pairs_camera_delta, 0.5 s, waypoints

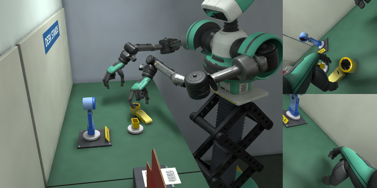R -148 -49 1498, 1 91 41, -94 14 -30, 65, tips 15 7 124, 24 87 125, 7 87 125, -10 40 66, -22 39 60. L -6 50 1354, 15 97 20, 85 -23 48, 66, tips 15 -6 124, 23 -87 126, 7 -87 125, -10 -41 66, -21 -39 59. Base. Camera 666, -1 -92 -40

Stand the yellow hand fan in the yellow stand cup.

R: position x=+0 y=+0 z=+0 grip=+1 thumb thumb_x=+0 thumb_y=-1 thumb_z=+0 index index_x=+0 index_y=+0 index_z=+0 middle middle_x=+0 middle_y=+0 middle_z=+0 ring ring_x=+0 ring_y=+0 ring_z=-1 little little_x=+0 little_y=+0 little_z=+0 | L: position x=+3 y=+19 z=+2 rotation rx=-0.1 ry=+0.1 rz=-0.1 grip=-11 thumb thumb_x=+0 thumb_y=-6 thumb_z=+0 index index_x=+0 index_y=+7 index_z=+0 middle middle_x=+0 middle_y=+7 middle_z=+0 ring ring_x=+0 ring_y=+0 ring_z=+0 little little_x=+0 little_y=+0 little_z=-1 | base forward=+0 left=+0 turn_left=+0.0
